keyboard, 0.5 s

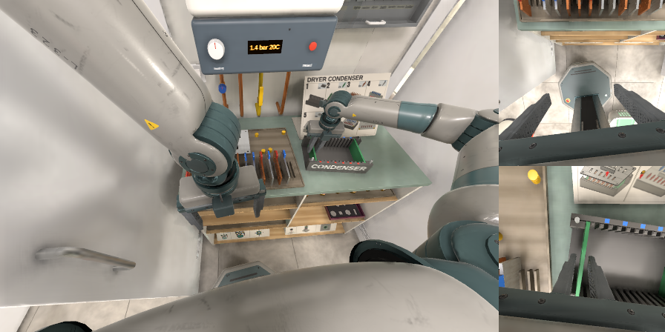R 296 576 531, 1 99 14, 100 0 -7, 24. L -51 401 146, 0 100 0, 97 0 22, 128. Camera 633, 0 80 60, 100 0 0

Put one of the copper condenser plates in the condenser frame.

R> a3 r48 s1
